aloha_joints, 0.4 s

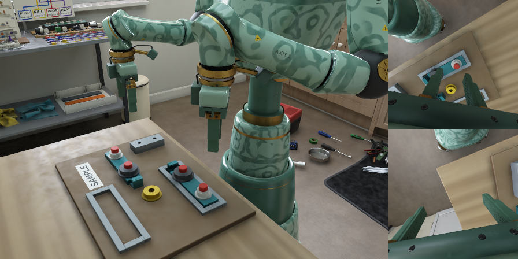R joints 10 -4 -12 93 43 -128 58, 383 -153 84, 0 0 -100, 0 100 0, 110. L joints 3 27 -15 118 85 -143 48, 320 264 152, 0 0 -100, 57 82 0, 40. Torso joints 533. Base. Camera 611 773 490, -38 -79 -48, -90 43 0
[0.053, 0.473, -0.264, 2.067, 1.482, -2.499, 0.841, 0.37, 0.170, -0.067, -0.213, 1.618, 0.759, -2.226, 1.007, 1.00, 0.533, 0.000, 0.000, 0.000]

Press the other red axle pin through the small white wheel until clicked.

done
